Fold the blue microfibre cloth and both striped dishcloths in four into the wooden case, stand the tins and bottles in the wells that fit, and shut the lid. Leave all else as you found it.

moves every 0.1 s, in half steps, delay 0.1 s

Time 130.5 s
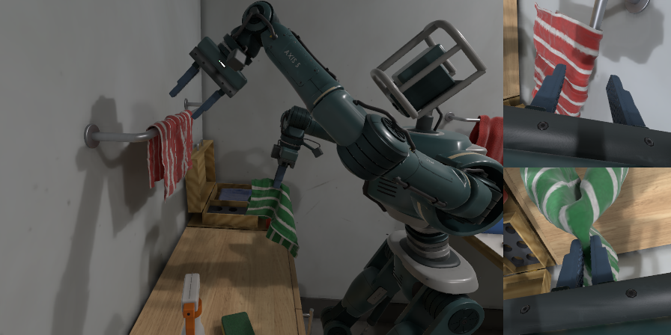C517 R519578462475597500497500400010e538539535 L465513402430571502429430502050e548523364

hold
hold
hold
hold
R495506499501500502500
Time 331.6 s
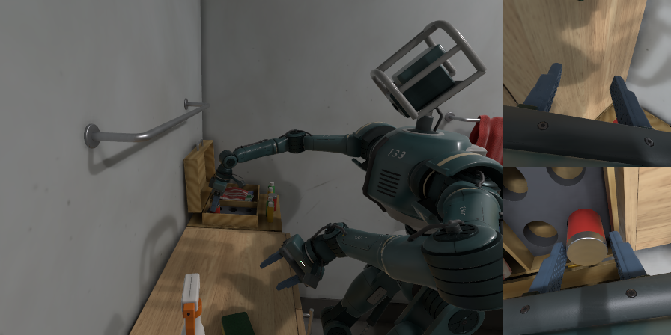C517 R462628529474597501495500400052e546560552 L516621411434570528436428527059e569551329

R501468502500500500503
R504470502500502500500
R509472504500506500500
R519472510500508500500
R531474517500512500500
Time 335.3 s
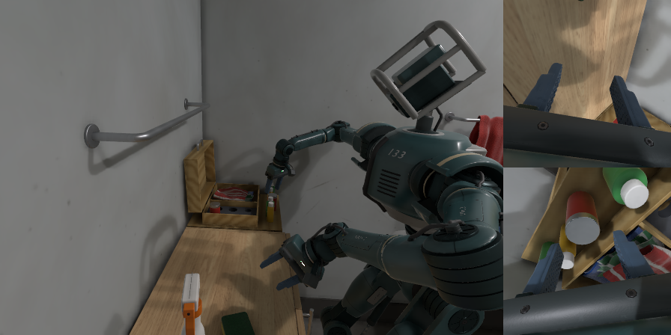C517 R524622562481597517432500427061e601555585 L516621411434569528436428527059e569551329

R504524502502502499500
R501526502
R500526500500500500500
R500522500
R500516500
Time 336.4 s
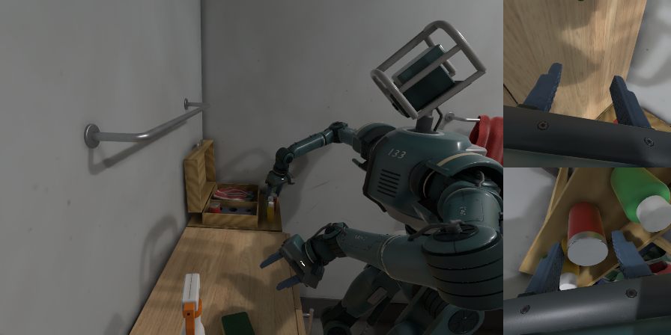C517 R524631563481597518432500427057e599556585 L516621411434569528436428527059e569551329

hold
R500500500500500500496
hold
R500500500500500500496
hold
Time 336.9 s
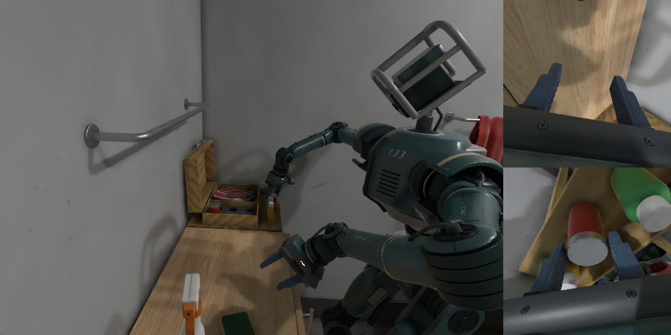C517 R524631563481597518432500427046e599556585 L516621411434569528436428527059e569551329

R500500500500500500496
hold
R500500500500500500496
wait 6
R500490500
R500482500
R500476500
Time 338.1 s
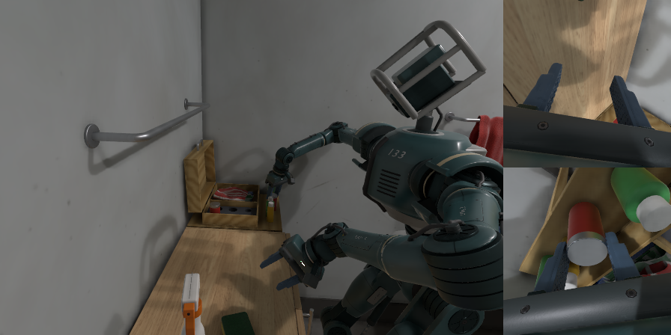C517 R524629563481597518431500427043e600556585 L516621411434570528436428527059e569551329

R500474500
R500472500
R499470498
R497468499
R498466501500498500500
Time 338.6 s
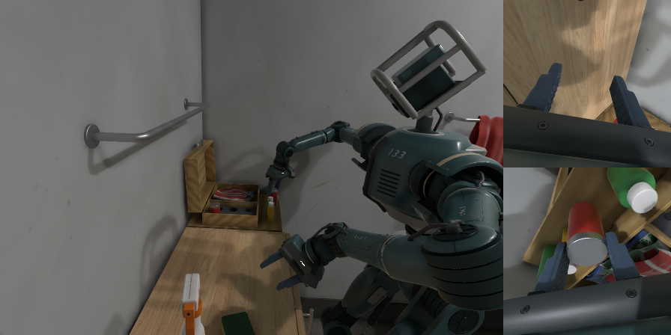C517 R524622563481597518432500427043e601555585 L516621411434569528436428527059e569551329

R493462500
R488460500500496500500
R483464498
R478470499502496499500
R474480494502494499500
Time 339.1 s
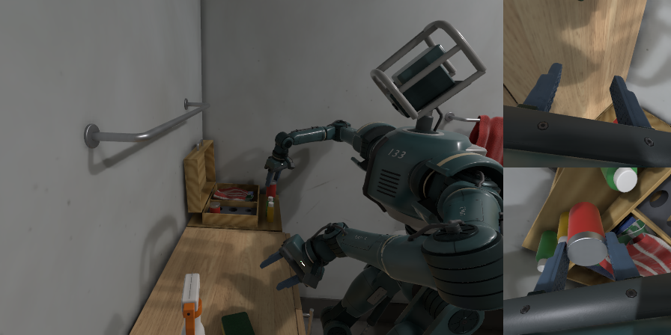C517 R521612563481597517433500425043e599554585 L516621411434569528436428527059e569551329

R471488489500494500500
R465492483501494502500
R461492476501492502500e460492491 Le501500502
R456494472500492500500e455492487
R452494472498492501500e452494484
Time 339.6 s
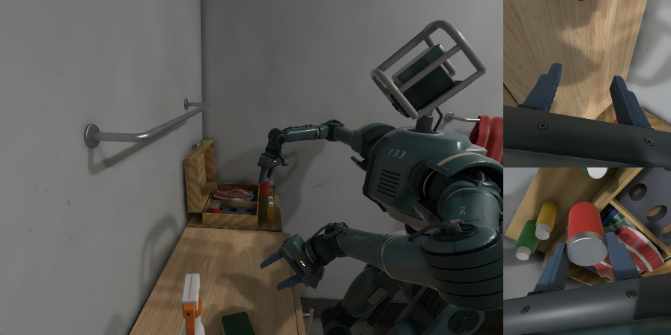C517 R512609558480597516439501421043e589553582 L516621411434570528436428527059e569551329

R452496472500492500500e448498482
R450496473500492500500e452494481
R452498477500492500500
R452500481501492502500
R453502483501494502500
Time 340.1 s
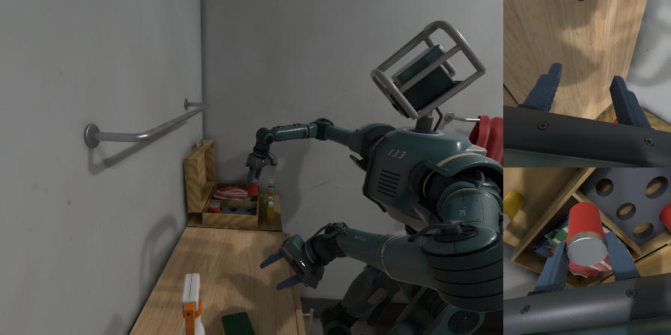C517 R498609552479597515445501417043e575552577 L516621411434570528436428527059e569551329

R454504485500494500500
R453506486500492500500
R454508488498494501500
R456508488498494501500
R457508490501494502500
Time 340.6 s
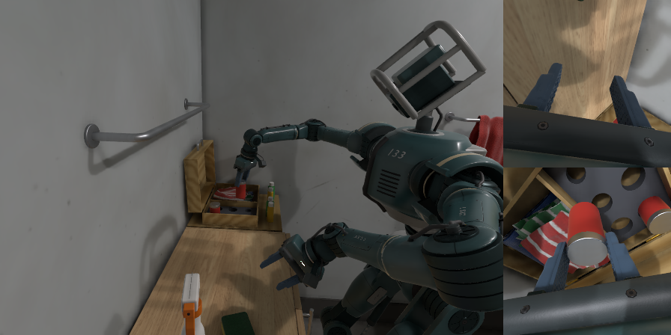C517 R486610548478597513450500414043e565553571 L516621411434569528436428527059e569551329

R457508490501494502500
R458510492500494500500
R462510494500494500500
R465510495501494502500e474498478
R467510496501494502500
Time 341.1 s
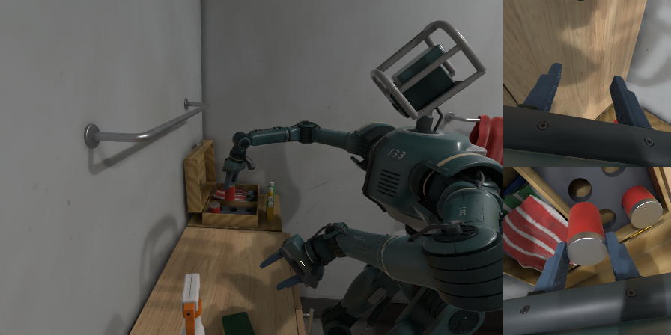C517 R474613546477597512455500411043e557554565 L516621411434570528436428527059e569551329

R468510497500496500500
R473514497500496500500
R473512497
R476512498500496500500
R478512499500496500500
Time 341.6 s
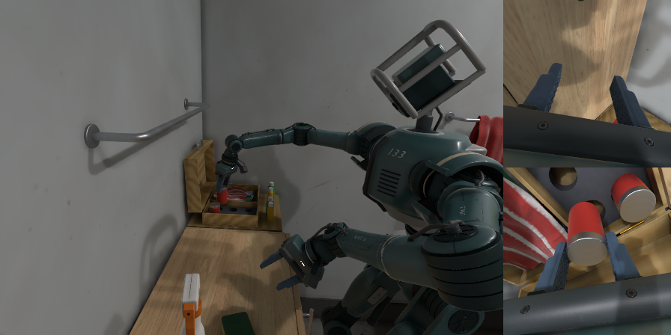C517 R466617545476597511458500409043e551556558 L516621411434570528436428527059e569551329

R480512498
R483510498500498500500
hold
hold
R500500500
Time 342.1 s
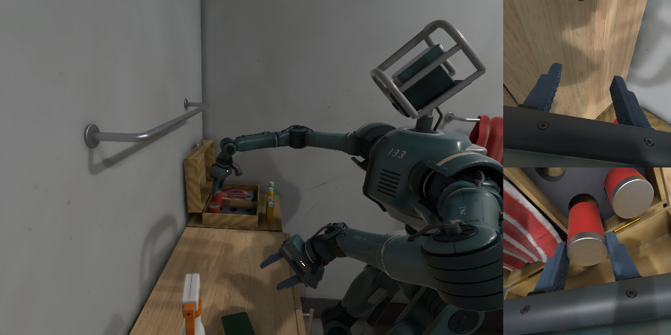C517 R463619545477597510461500408043e548557555 L516621411434570528436428527059e569551329

hold
hold
R500504500
R503508501
R503510501
R500510500
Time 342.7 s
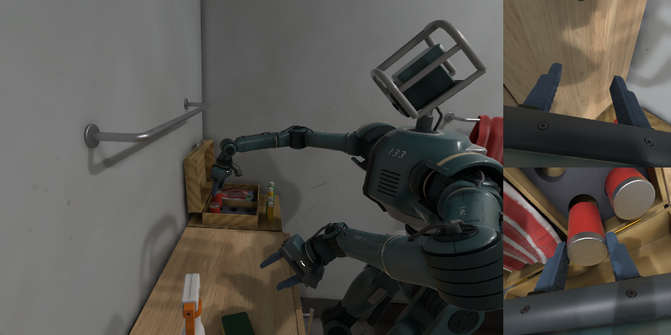C517 R463621545477597510461500408043e548558555 L516621411434569528436428527059e569551329

R500508500
R500506500
R500506500
R500506500
R499506498
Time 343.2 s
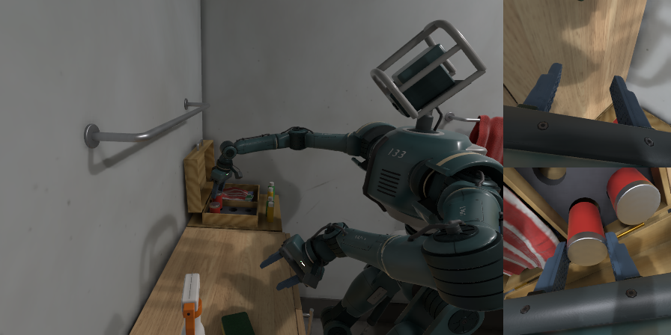C517 R463623545477597510460500408043e548559555 L516621411434569528436428527059e569551329

R500506500
R500506500
R500506500
R500506500
R500506500
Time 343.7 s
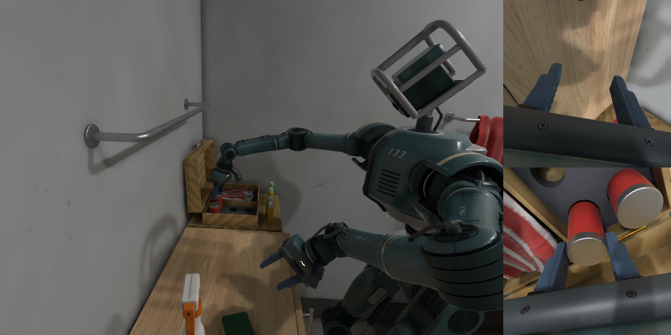C517 R463625545477597510461500408043e548560555 L516621411434569528436428527059e569551329

R500506500
R500506500
R500504500
R500504500
R500506500
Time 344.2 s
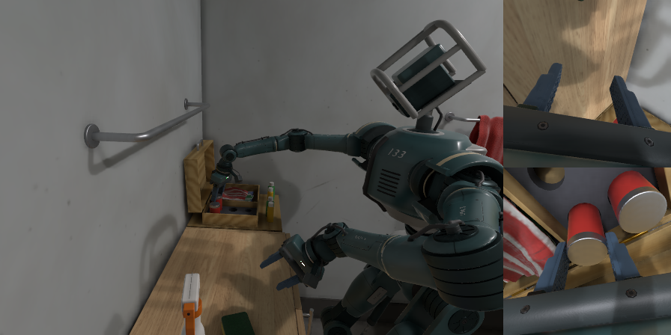C517 R463626545477597510461500408043e548561554 L516621411434569528436428527059e569551329

R500506500
R500506500
R500506500
R500506500
R500506500
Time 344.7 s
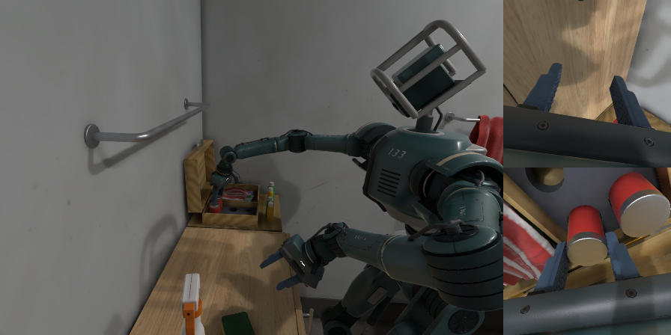C517 R462628545477597510460500408043e548562554 L516621411434569528436428527059e569551329

R500506500
R500506500
R500506500
R500500500
hold
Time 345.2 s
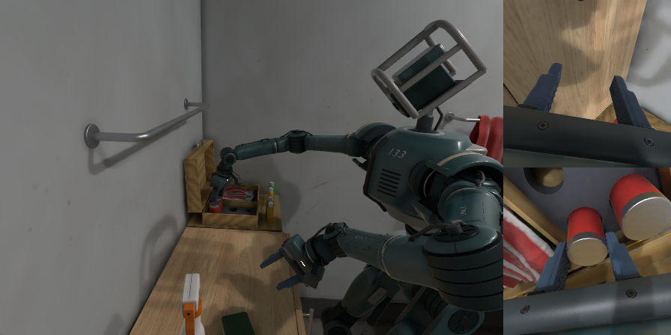C517 R463629545476597511460500408043e548562554 L516621411434569528436428527059e569551329

hold
hold
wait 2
R500500500500500500510
R500500500500500500508
hold
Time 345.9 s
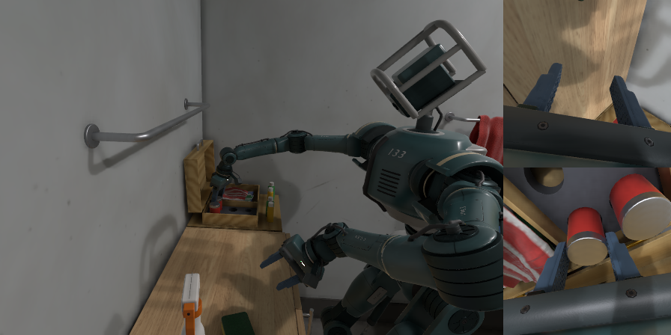C517 R462629545477597510460500408052e548562554 L516621411434569528436428527059e569551329

hold
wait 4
R500488500
R500476500
R501468502
R503468501
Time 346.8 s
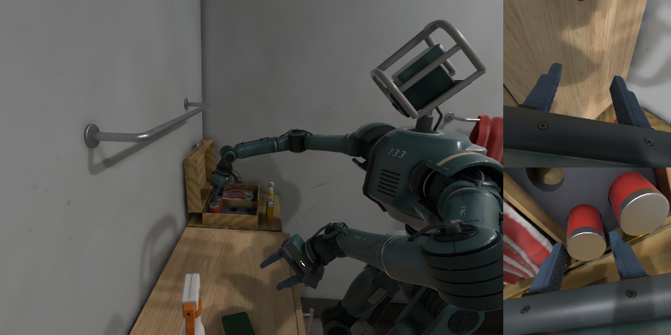C517 R463626545477597510461500408051e548560555 L516621411434569528436428527059e569551329

R504468500500502500500
R509470499500506500500
R525472499499510498500
R538472499499512498500
R548476500499514498500
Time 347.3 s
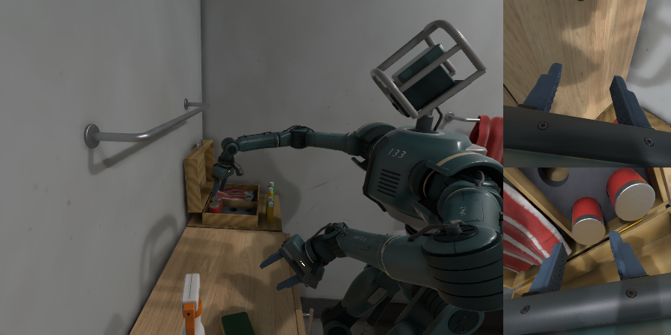C517 R467617545478597511456500410051e552557560 L516621411434570528436428527059e569551329

R553484499499516498500
R555490498497520499500
R556494500497524499500e531490530
R558496501499526498500e532488528
R561498502498526497500
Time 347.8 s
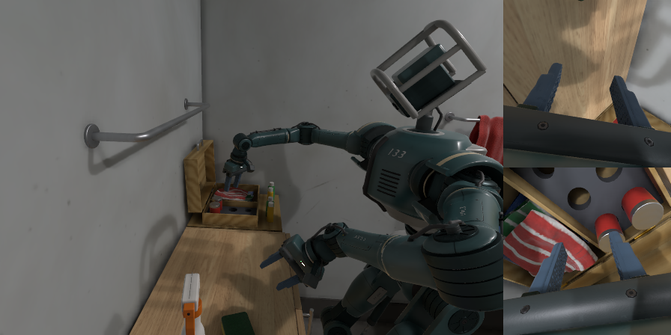C517 R481614545480597514440499420051e561554568 L516621411434569528436428527059e569551329

R561498502498526497500
R561498502499526498503
R561498502499524498500
R559500503498524497500
R557500502498524497500
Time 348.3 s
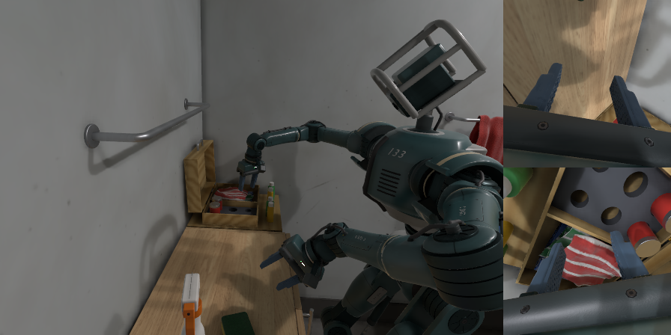C517 R498613545485597517422499437054e571554575 L516621411434569528436428527059e569551329

R554500501499524498500
R549502501499520498500
R545506502499516498500
R540512502500514500500
R538516501500512500500
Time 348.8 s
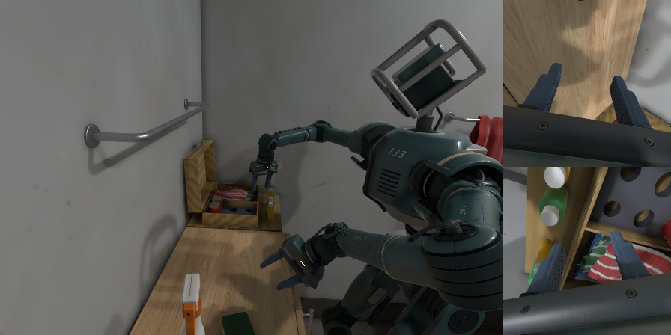C517 R512614545490598519412500453054e579555579 L516621411434569528436428527059e569551329

R535518501499510498500
R531518501499510498500
R526518501500508500500
R522514501500506500500
R512508500
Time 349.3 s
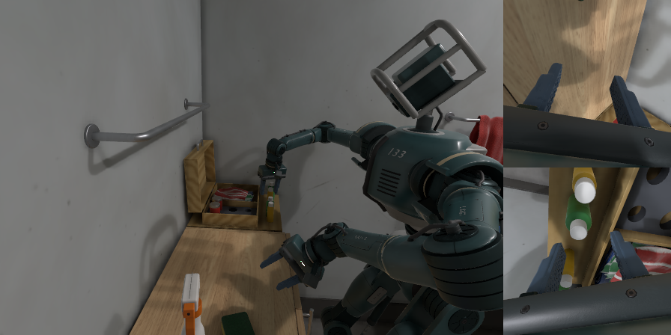C517 R520619546491598519408500462054e584556581 L516621411434569528436428527059e569551329

hold
hold
hold
R500506500
R499512503500502500500
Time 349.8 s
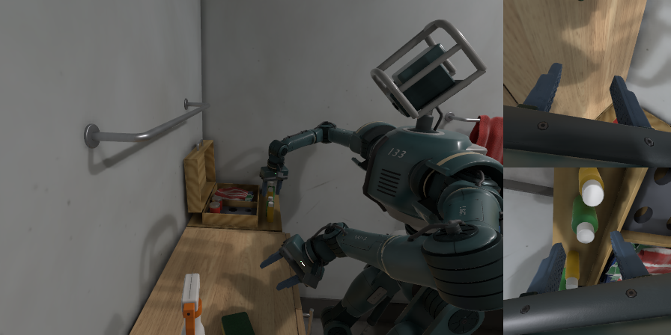C517 R521620546492598519407500462054e584556581 L516621411434569528436428527059e569551329

R499518503
R499520503
R498524501
R500526500
R502526499
